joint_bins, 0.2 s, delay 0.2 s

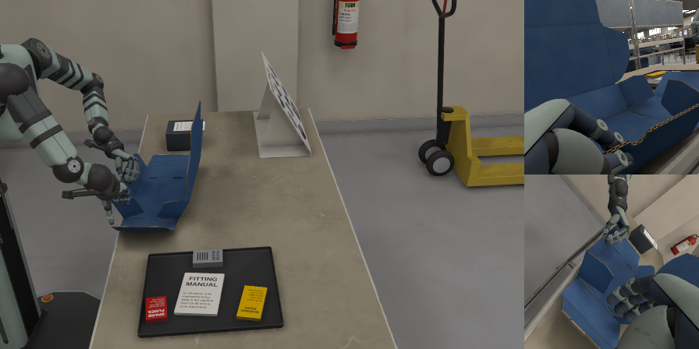R joints 130 33 -16 95 -40 -45 -98, 435 -297 144, 0 8 -100, 3 100 8, 62, tips 13 2 104, 18 77 105, 3 77 105, -11 77 102. L joints 30 52 96 122 -17 21 -93, 379 15 56, 8 -73 -67, -94 17 -31, 0, tips 13 -33 104, 18 -42 105, 7 -43 104, -10 -42 100. Torso joints 827. Base. Camera 864 -1530 975, -3 86 -50, 100 2 -1

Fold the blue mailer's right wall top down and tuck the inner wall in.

128 128 128 128 128 128 128 198 128 128 128 128 128 128 128 128 128 128 128 128 141 128 130 127 154 134 160 0 128 128 128 128 128 128 128 128 128 128 128 128 128 128 128 128
